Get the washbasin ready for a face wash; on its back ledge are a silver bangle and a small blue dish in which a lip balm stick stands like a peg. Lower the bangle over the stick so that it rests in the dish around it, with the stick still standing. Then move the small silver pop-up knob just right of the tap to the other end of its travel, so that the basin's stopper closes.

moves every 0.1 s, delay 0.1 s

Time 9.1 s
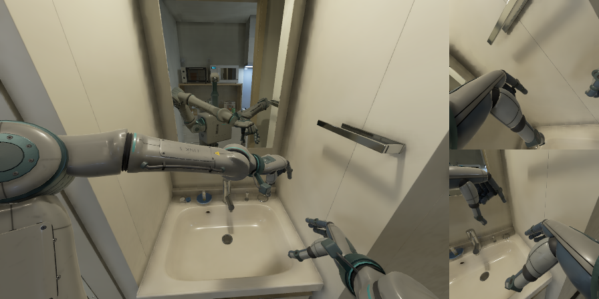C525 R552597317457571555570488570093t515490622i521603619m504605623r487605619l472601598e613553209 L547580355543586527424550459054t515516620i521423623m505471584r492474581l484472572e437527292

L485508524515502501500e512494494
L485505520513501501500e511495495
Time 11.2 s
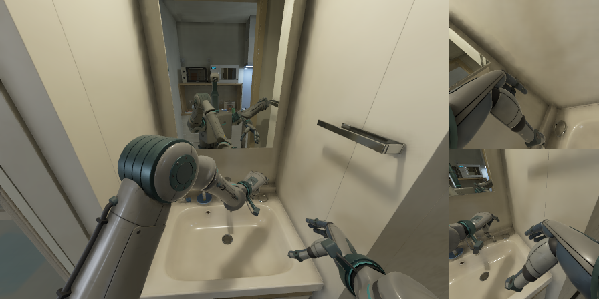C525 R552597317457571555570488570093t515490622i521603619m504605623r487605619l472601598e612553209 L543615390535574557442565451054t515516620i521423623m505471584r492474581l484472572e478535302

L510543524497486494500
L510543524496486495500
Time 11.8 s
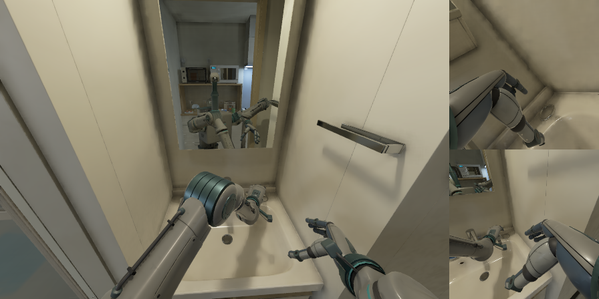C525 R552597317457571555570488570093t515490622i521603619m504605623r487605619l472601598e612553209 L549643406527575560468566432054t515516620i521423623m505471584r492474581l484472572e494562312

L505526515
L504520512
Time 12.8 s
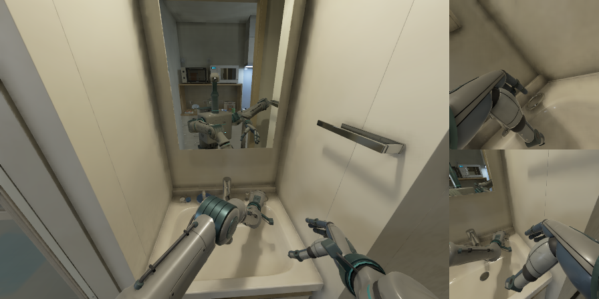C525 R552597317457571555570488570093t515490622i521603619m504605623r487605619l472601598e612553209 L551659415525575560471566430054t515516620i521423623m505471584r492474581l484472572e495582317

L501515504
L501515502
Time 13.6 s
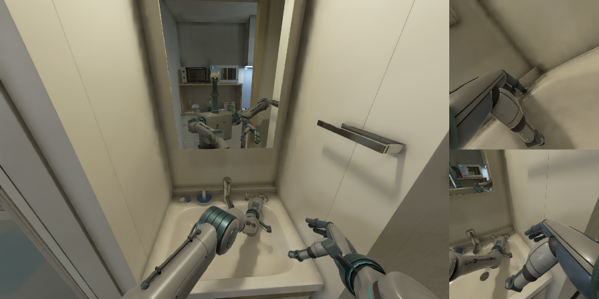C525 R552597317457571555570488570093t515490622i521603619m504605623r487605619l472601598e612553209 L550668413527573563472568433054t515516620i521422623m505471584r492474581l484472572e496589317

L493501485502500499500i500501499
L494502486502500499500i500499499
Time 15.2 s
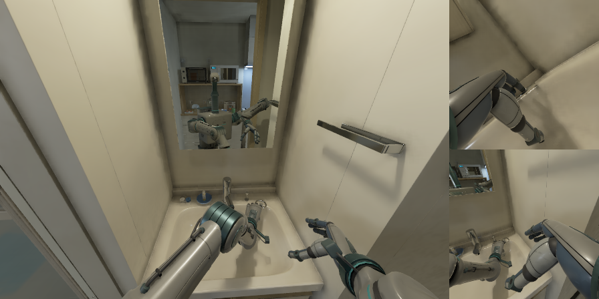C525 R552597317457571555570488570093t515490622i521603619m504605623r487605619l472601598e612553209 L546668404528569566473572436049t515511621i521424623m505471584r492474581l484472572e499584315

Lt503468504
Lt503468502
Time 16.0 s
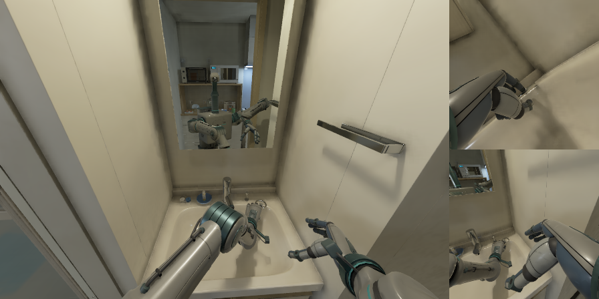C525 R552597317457571555570488570093t515490622i521603619m504605623r487605619l472601598e612553209 L546668404528569566473572436000t522454620i521424623m505471584r492474581l484472572e499584315

Lt501494496i500507500
hold
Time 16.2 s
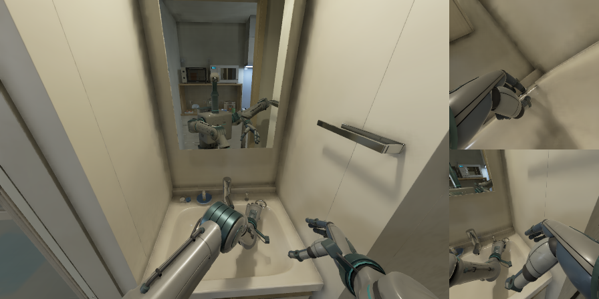C525 R552597317457571555570488570093t515490622i521603619m504605623r487605619l472601598e612553209 L546668404528569566473572436000t523448616i521424623m505471584r492474581l484472572e499584315

hold
Lt499499500i500506500
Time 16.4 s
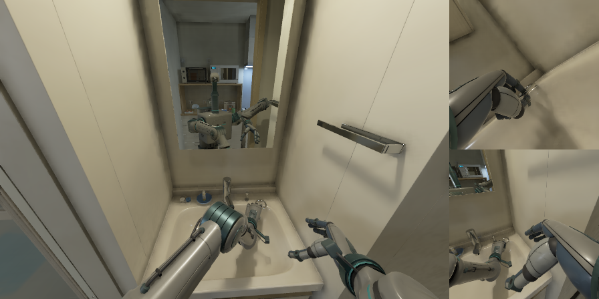C525 R552597317457571555570488570093t515490622i521603619m504605623r487605619l472601598e612553209 L546668404528569566473572436000t523448616i521429623m505471584r492474581l484472572e499584315

Lt498497499i501507500
Lt497495499
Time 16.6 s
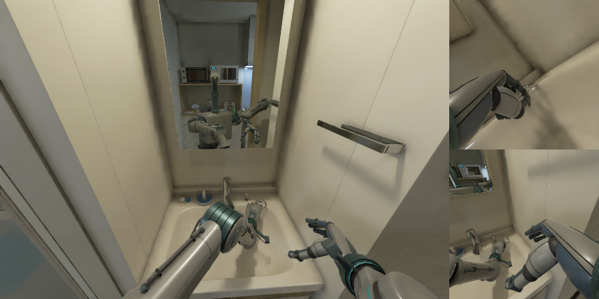C525 R552597317457571555570488570093t515490622i521603619m504605623r487605619l472601598e612553209 L546668404528569566473572436000t523448616i521430623m505471584r492474581l484472572e499584315

Lt496493497i501507500
Lt496490495
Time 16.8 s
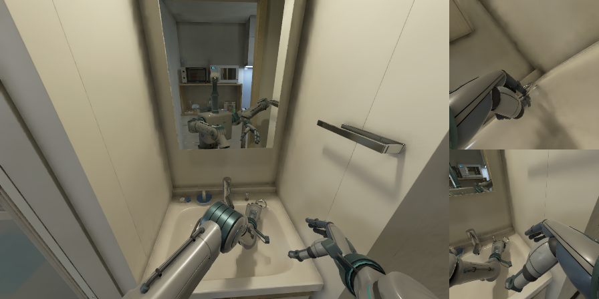C525 R552597317457571555570488570093t515490622i521603619m504605623r487605619l472601598e612553209 L546668404528569566473572436000t521449617i522431623m505471583r492474581l484472572e499584315

Lt496489493i499508499
Lt497488492i498511498
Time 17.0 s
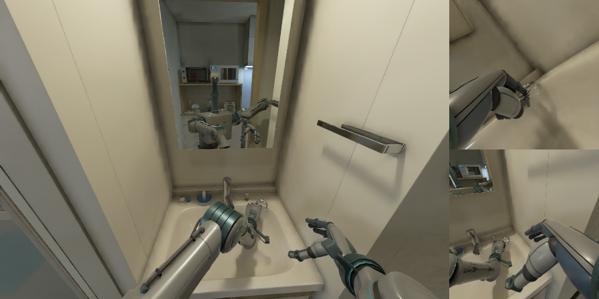C525 R552597317457571555570488570093t515490622i521603619m504605623r487605619l472601598e612553209 L546668404528569566473572436000t519448617i523432624m505471583r492474581l484472572e499584315

hold
hold
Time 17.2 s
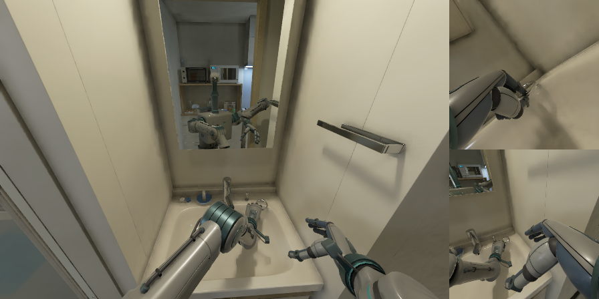C525 R552597317457571555570488570093t515490622i521603619m504605623r487605619l472601598e612553209 L546668404528569566473572436000t518448616i522432624m505471583r492474581l484472572e499584315

L499493497t498497498m501500500
L497484495t498495496
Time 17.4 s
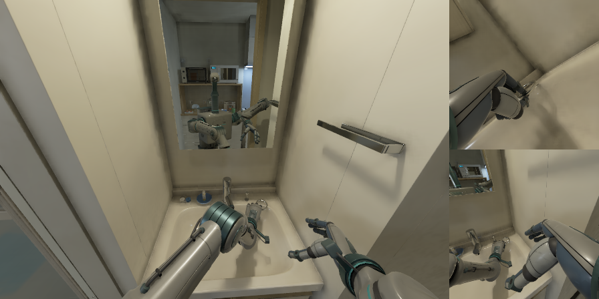C525 R552597317457571555570488570093t515490622i521603619m504605623r487605619l472601598e612553209 L546668404528570566473572436000t518448616i521432623m505471583r492474581l484472572e499584315

L492475494500499500500t499493495
L485471494500498500500t500490494
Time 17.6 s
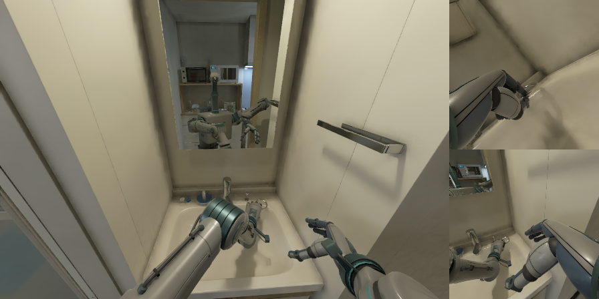C525 R552597317457571555570488570093t515490622i521603619m504605623r487605619l472601598e612553209 L545664402528569566473572436000t518449617i521434623m505471583r492474581l484472572e499580314

L479465495500497500500t500488494
L474461495500497500500t501486493
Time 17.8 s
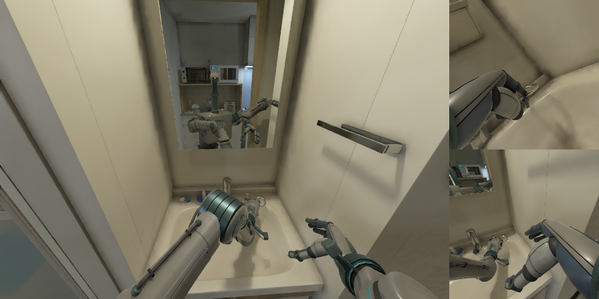C525 R552597317457571555570488570093t515490622i521603619m504605623r487605619l472601598e612553209 L541657401527569567475572435000t518449616i521434623m505471583r492474581l484472572e499573313

L470459495500497500500
L468458494499496500500
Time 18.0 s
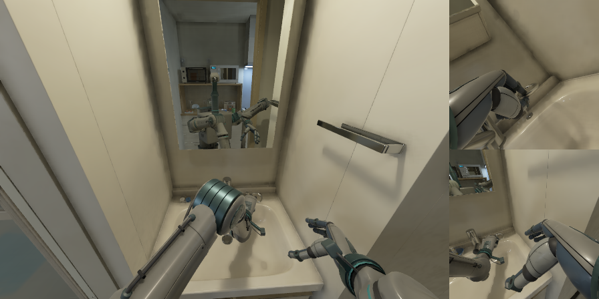C525 R552597317457571555570488570093t515490622i521603619m504605623r487605619l472601598e612553209 L535648399526569567476572435000t518448617i522433623m505471583r492474581l484472572e497564311

L468460493499496501500
L466460493500496501500
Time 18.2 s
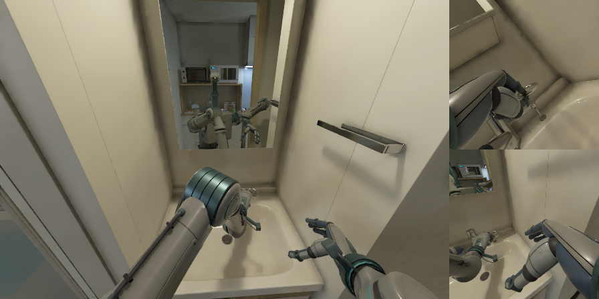C525 R552597317457571555570488570093t515490622i521603619m504605623r487605619l472601598e613553209 L529639398524570568478572434000t518448617i522433623m505471583r492474581l484472572e494555309

L463462494500496500500
L461466494499496500500
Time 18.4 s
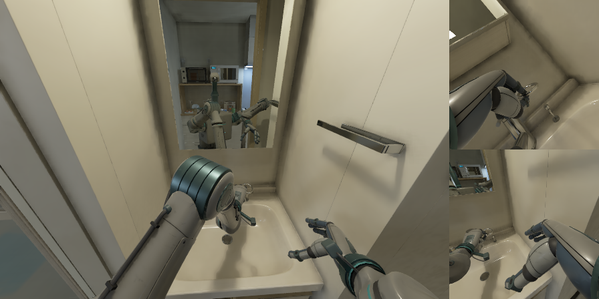C525 R552597317457571555570488570093t515490622i521603619m504605623r487605619l472601598e612553209 L521631396521570568479572433000t518448617i522433623m505471583r492474581l484472572e491546305

L458471495499496500500
L454477498499496500500
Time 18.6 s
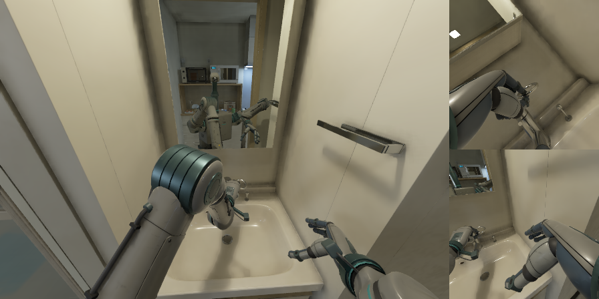C525 R552597317457571555570488570093t515490622i521603619m504605623r487605619l472601598e612553209 L512624395519570568481571432000t518448617i522433623m505471583r492474581l484472572e486539301

L452489502499496501500
L450499505500496500500
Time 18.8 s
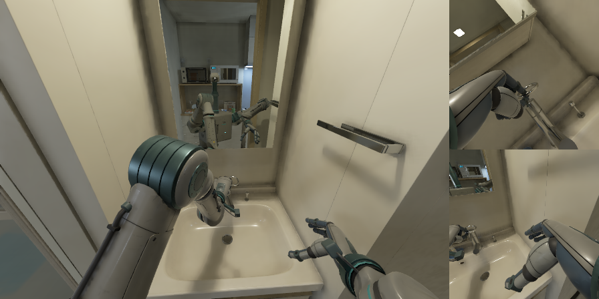C525 R552597317457571555570488570093t515490622i521603619m504605623r487605619l472601598e612553209 L502619395517571568483571431000t518448617i522433623m505471583r492474581l484472572e480534299

L453511510500496500500
L455520515499496500500
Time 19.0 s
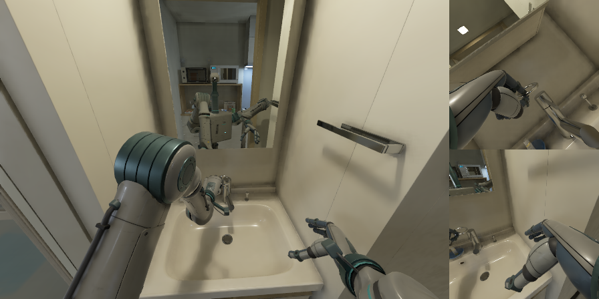C525 R552597317457571555570488570093t515490622i521603619m504605623r487605619l472601598e613553209 L491620396515571569485571431000t518448617i522433623m505471583r492474581l484472572e476533300

L460527518499496500500
L464530519500496500500
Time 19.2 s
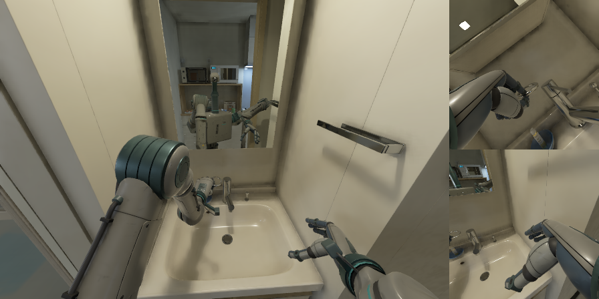C525 R552597317457571555570488570093t515490622i521603619m504605623r487605619l472601598e612553209 L482625400513571569487570430000t518448617i522433623m505471583r492474581l484472572e472535304

L470529518500496500500
L475526517500497500500
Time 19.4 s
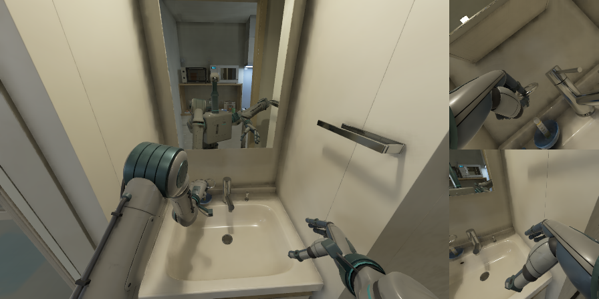C525 R552597317457571555570488570093t515490622i521603619m504605623r487605619l472601598e613553209 L474632404511572569489570429000t518448617i522433623m505471583r492474581l484472572e470541310

L481522514500498501500
L486517511500498501500
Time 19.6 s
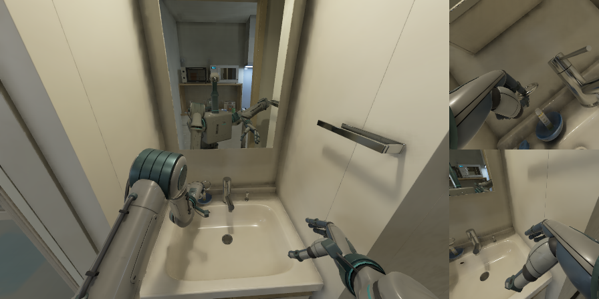C525 R552597317457571555570488570093t515490622i521603619m504605623r487605619l472601598e612553209 L469638407510572569491570429000t518448617i522433623m505471583r492474581l484472572e468546315

L492509506
hold
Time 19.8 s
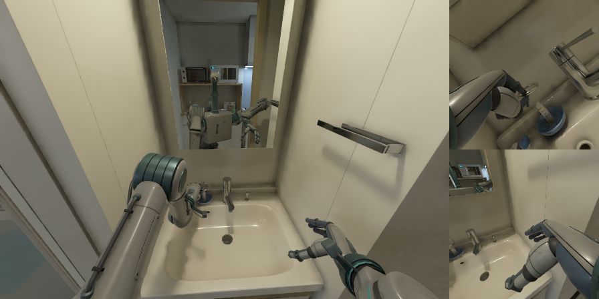C525 R552597317457571555570488570093t515490622i521603619m504605623r487605619l472601598e613553209 L466641409509572569491570429000t518448617i522433623m505471583r492474581l484472572e467550318

hold
hold
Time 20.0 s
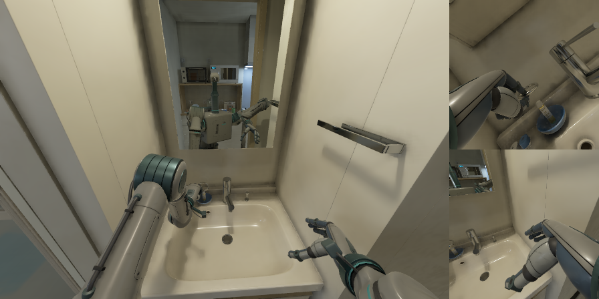C525 R552597317457571555570488570093t515490622i521603619m504605623r487605619l472601598e612553209 L466641409509572569491570429000t518448617i522433623m505471583r492474581l484472572e466551318

hold
hold
L502505503499500500500
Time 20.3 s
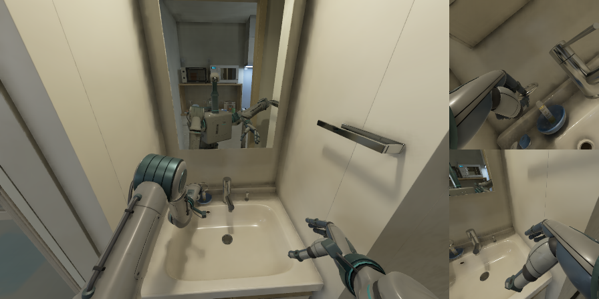C525 R552597317457571555570488570093t515490622i521603619m504605623r487605619l472601598e612553209 L466641409508572569491570429000t518448617i522433623m505471583r492474581l484472572e466551318

L503510505498500500500
L502514504495500500500
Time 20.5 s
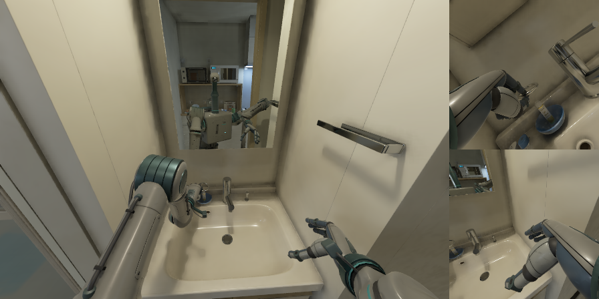C525 R552597317457571555570488570093t515490622i521603619m504605623r487605619l472601598e612553209 L467642410508572569491569428000t518448617i522433623m505471583r492474581l484472572e466551319

L501516502492500501500
L501516500489500501500
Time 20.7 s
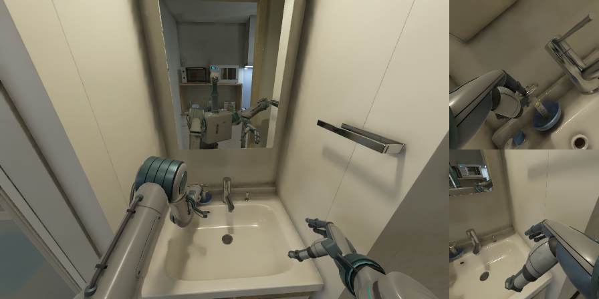C525 R552597317457571555570488570093t515490622i521603619m504605623r487605619l472601598e612553209 L467646411508575565491566425000t518448617i522433623m505471583r492474581l484472572e466553319

L501515500488500501500
L500512501488500502500
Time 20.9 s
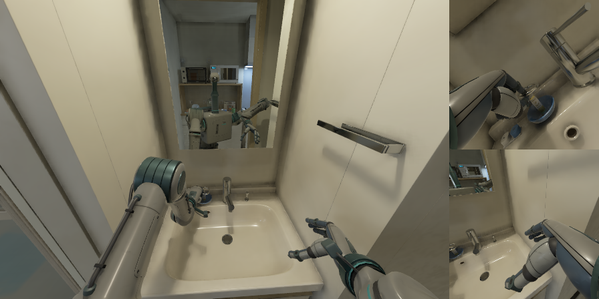C525 R552597317457571555570488570093t515490622i521603619m504605623r487605619l472601598e612553209 L467650411508581558491559420000t518448617i522433623m505471583r492474581l484472572e465553320

L499511501488500502500
L500510500489500502500
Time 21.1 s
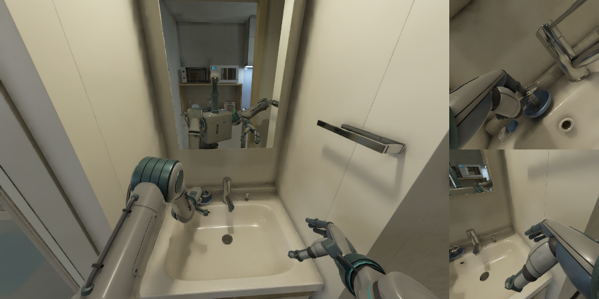C525 R552597317457571555570488570093t515490622i521603619m504605623r487605619l472601598e612553209 L467653411507586551490551415000t518448617i522433623m505471583r492474581l484472572e464553320

L500509500489500501500
L500506501491500501500
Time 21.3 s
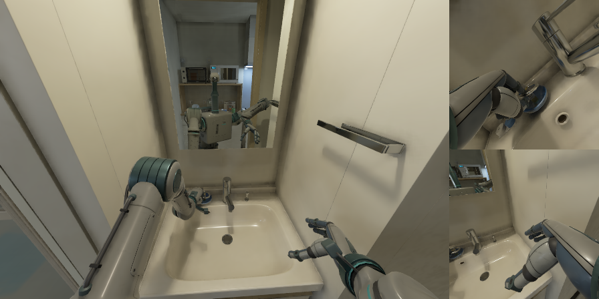C525 R552597317457571555570488570093t515490622i521603619m504605623r487605619l472601598e613553209 L467655410506590544489544411000t518448617i522433623m505471583r492474581l484472572e463553320

L500505500493500501500
L500503500
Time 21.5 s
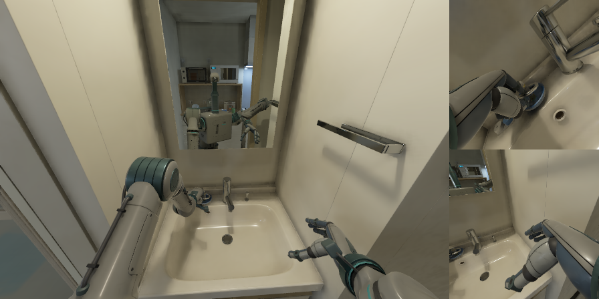C525 R552597317457571555570488570093t515490622i521603619m504605623r487605619l472601598e613553209 L467657410505592538489538408000t518448617i522433623m505471583r492474581l484472572e461553320

hold
hold
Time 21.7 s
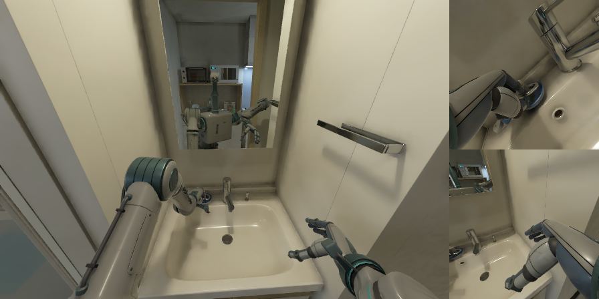C525 R552597317457571555570488570093t515490622i521603619m504605623r487605619l472601598e612553209 L467657410505593536489536407000t518448617i522433623m505471583r492474581l484472572e461553320

hold
Lt494517507i500494500
Lt492528509i500493500
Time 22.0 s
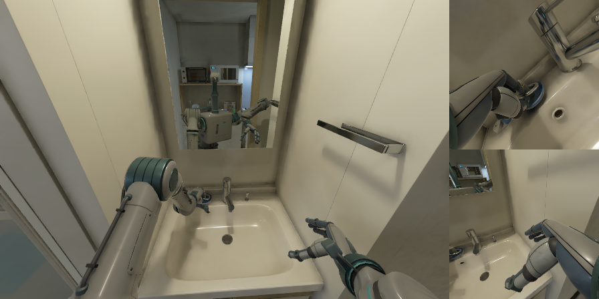C525 R552597317457571555570488570093t515490622i521603619m504605623r487605619l472601598e612553209 L467657410505593536489536408000t518448617i522433623m505471583r492474581l484472572e461553320

Lt490535508i500493500
Lt494517503i500497500
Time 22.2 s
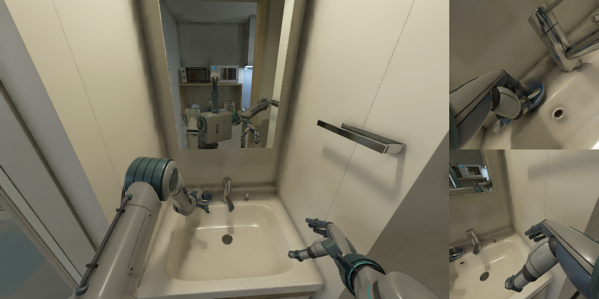C525 R552597317457571555570488570093t515490622i521603619m504605623r487605619l472601598e612553209 L467657410505593536489536408000t516462624i522428623m505472583r492474581l484472572e461553320

Lt498496498
Lt502483496
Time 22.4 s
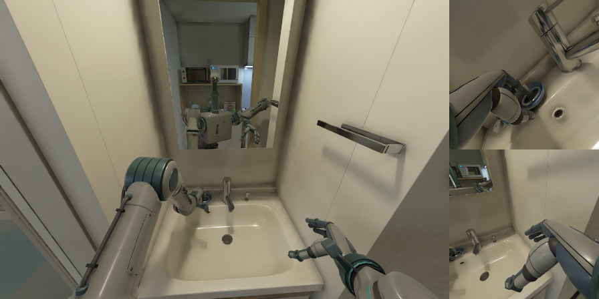C525 R552597317457571555570488570093t515490622i521603619m504605623r487605619l472601598e612553209 L467657410505593536489536408013t511476625i522426623m506471583r492474581l484472572e461553320

Lt502484497
Lt501488497
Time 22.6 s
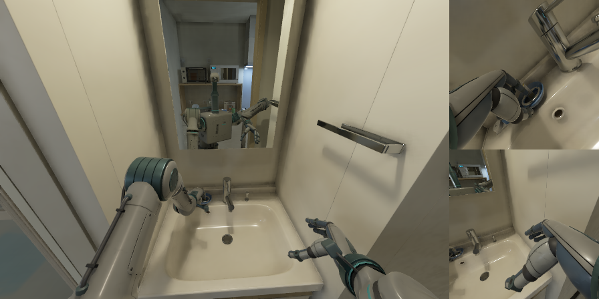C525 R552597317457571555570488570093t515490622i521603619m504605623r487605619l472601598e612553209 L467657410505593536489536408004t513468624i522426623m506470583r492474581l484472572e461553320

hold
hold
L500500498
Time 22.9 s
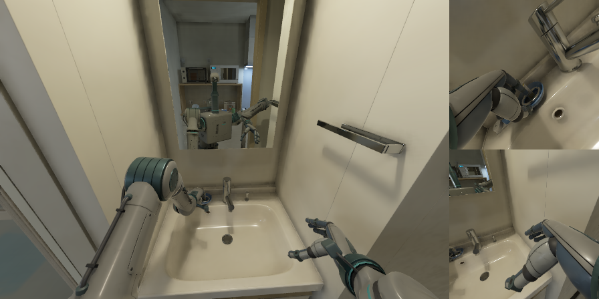C525 R552597317457571555570488570093t515490622i521603619m504605623r487605619l472601598e612553209 L467657410505593536489536408001t515464623i522426623m506470584r492474581l484472572e461553320

L500499496
L500499495
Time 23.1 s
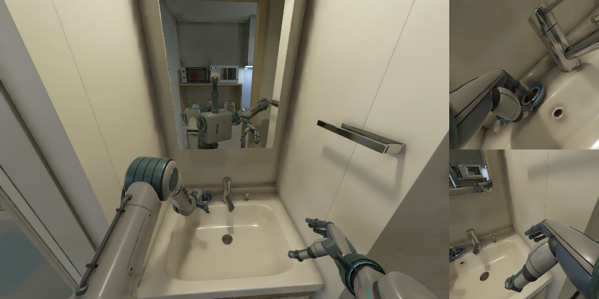C525 R552597317457571555570488570093t515490622i521603619m504605623r487605619l472601598e612553209 L467657410505593536489536408001t515464623i522426623m505470584r492474581l484472572e461553320

L499499495
L499499494
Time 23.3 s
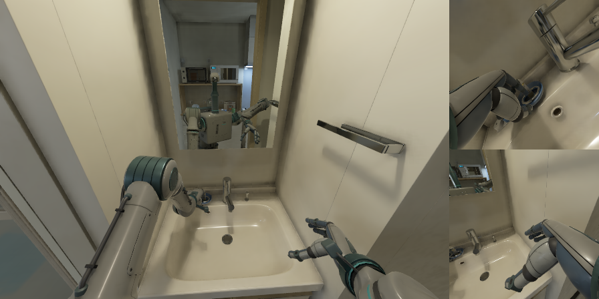C525 R552597317457571555570488570093t515490622i521603619m504605623r487605619l472601598e612553209 L467657409505593536489536408001t515464623i522426623m505470584r492474581l484472572e461552320

L499498493
L499497493
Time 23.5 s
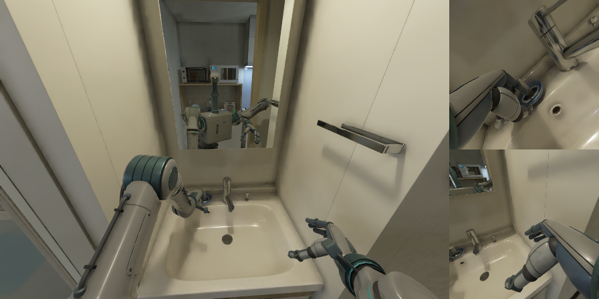C525 R552597317457571555570488570093t515490622i521603619m504605623r487605619l472601598e612553209 L467657407505593536489536408001t515464623i522426623m505470584r492474581l484472572e461551319

L499497493
hold
